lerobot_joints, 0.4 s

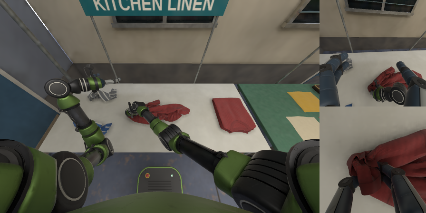R joints -39 38 41 40 -52 83, 597 246 810, 36 13 -93, 34 -94 0, 0, tips 0 -6 145, 12 6 147, -12 8 147. L joints 29 22 130 73 -105 80, 588 297 1234, 87 -15 -47, -17 -99 0, 111, tips 0 65 145, 12 -63 146, -12 -63 147. Torso joints 648. Base. Head 0 55. Camera 106 2 1643, 57 0 -82, 0 -100 0
{"right_j1.pos": -39.0, "right_j2.pos": 38.2, "right_j3.pos": 41.0, "right_j4.pos": 40.1, "right_j5.pos": -52.4, "right_j6.pos": 83.4, "right_grip.pos": 0, "right_thumb_x.pos": 0.0, "right_thumb_y.pos": -5.8, "right_thumb_z.pos": 145.0, "right_index_x.pos": 11.5, "right_index_y.pos": 6.2, "right_index_z.pos": 147.2, "right_middle_x.pos": -11.5, "right_middle_y.pos": 7.7, "right_middle_z.pos": 147.3, "left_j1.pos": 28.9, "left_j2.pos": 22.0, "left_j3.pos": 130.0, "left_j4.pos": 73.2, "left_j5.pos": -105.2, "left_j6.pos": 80.3, "left_grip.pos": 88, "left_thumb_x.pos": 0.0, "left_thumb_y.pos": 64.6, "left_thumb_z.pos": 145.3, "left_index_x.pos": 11.5, "left_index_y.pos": -63.4, "left_index_z.pos": 146.4, "left_middle_x.pos": -11.5, "left_middle_y.pos": -63.0, "left_middle_z.pos": 146.7, "t1.pos": 648.1, "forward.pos": 0.0, "left.pos": 0.0, "turn_left.pos": 0.0, "pan.pos": 0.0, "tilt.pos": 55.0}

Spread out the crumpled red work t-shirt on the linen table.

{"right_j1.pos": -38.9, "right_j2.pos": 38.1, "right_j3.pos": 40.7, "right_j4.pos": 40.6, "right_j5.pos": -52.1, "right_j6.pos": 83.0, "right_grip.pos": 62, "right_thumb_x.pos": 0.0, "right_thumb_y.pos": -48.8, "right_thumb_z.pos": 145.8, "right_index_x.pos": 11.5, "right_index_y.pos": 51.0, "right_index_z.pos": 146.5, "right_middle_x.pos": -11.5, "right_middle_y.pos": 50.5, "right_middle_z.pos": 146.4, "left_j1.pos": 28.8, "left_j2.pos": 22.1, "left_j3.pos": 130.0, "left_j4.pos": 73.2, "left_j5.pos": -105.2, "left_j6.pos": 80.3, "left_grip.pos": 88, "left_thumb_x.pos": 0.0, "left_thumb_y.pos": 65.3, "left_thumb_z.pos": 144.7, "left_index_x.pos": 11.5, "left_index_y.pos": -63.8, "left_index_z.pos": 146.5, "left_middle_x.pos": -11.5, "left_middle_y.pos": -63.3, "left_middle_z.pos": 146.4, "t1.pos": 647.9, "forward.pos": 0.1, "left.pos": 0.0, "turn_left.pos": 0.0, "pan.pos": 0.0, "tilt.pos": 54.8}
